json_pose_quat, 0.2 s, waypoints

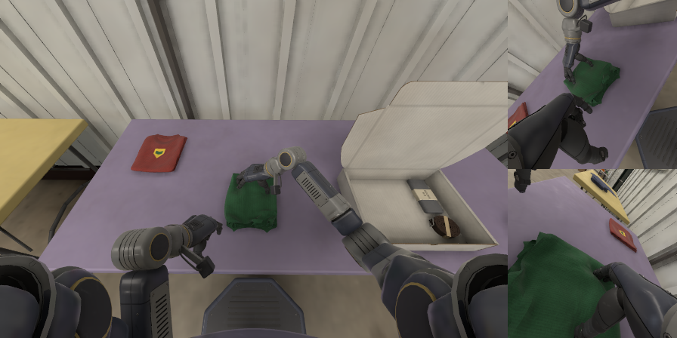R 487 1 21, 1 1 -100, 25 97 2, 96, tips 14 -9 123, 21 108 123, 4 106 125, -12 107 122, -28 104 102. L 257 124 95, -14 -1 -99, -90 43 12, 48, tips 15 -4 124, 15 -89 125, 6 -44 74, -10 -40 66, -22 -39 60. Base. Camera 107 0 641, 61 0 -79, 0 -100 0
{"right": {"position": [0.487, 0.001, 0.021], "rotation": [0.004, 0.126, 0.992, 0.007], "gripper": 0.096, "thumb": [0.014, -0.009, 0.123], "index": [0.021, 0.108, 0.123], "middle": [0.004, 0.106, 0.125], "ring": [-0.012, 0.107, 0.122], "little": [-0.028, 0.104, 0.102]}, "left": {"position": [0.257, 0.124, 0.095], "rotation": [0.061, 0.533, -0.843, -0.035], "gripper": 0.048, "thumb": [0.015, -0.004, 0.124], "index": [0.015, -0.089, 0.125], "middle": [0.006, -0.044, 0.074], "ring": [-0.010, -0.040, 0.066], "little": [-0.022, -0.039, 0.060]}, "base": [0.000, 0.000, 0.000]}

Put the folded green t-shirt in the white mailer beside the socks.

{"right": {"position": [0.486, 0.001, 0.017], "rotation": [0.002, 0.126, 0.992, 0.007], "thumb": [0.018, -0.008, 0.123], "index": [0.021, 0.112, 0.121], "middle": [0.005, 0.105, 0.125]}, "left": {"index": [0.016, -0.089, 0.125], "middle": [0.006, -0.044, 0.075], "ring": [-0.010, -0.040, 0.065], "little": [-0.021, -0.039, 0.060]}, "base": [-0.009, 0.000, 0.000]}
